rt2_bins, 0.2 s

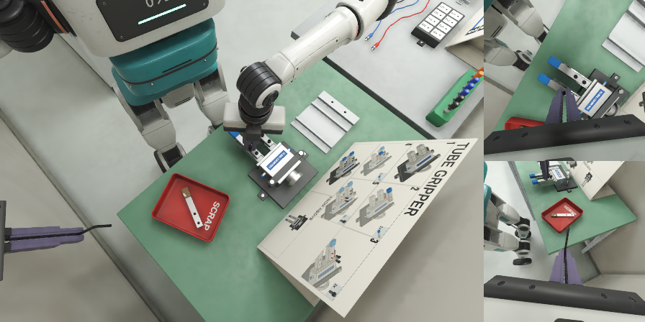R 404 -364 142, 16 55 -82, 96 -28 0, 4. L 385 73 66, 0 0 -100, 56 83 0, 8. Base. Camera 605 -102 703, -28 20 -94, 51 86 3

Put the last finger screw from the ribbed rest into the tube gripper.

0 128 128 128 128 128 128 255 128 128 128 129 127 50 254 128 128 128
